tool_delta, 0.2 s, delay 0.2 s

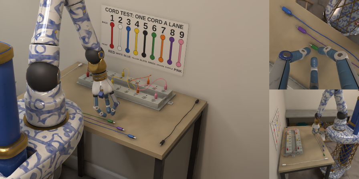R -66 892 1387, 23 97 -12, -85 26 45, 20, tips 0 -18 146, 16 9 147, -16 9 147. Base. Camera 940, 2 49 87, 100 -5 0

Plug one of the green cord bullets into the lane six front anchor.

R500506525499500501499t500500500i500500500m500500500 B500500500
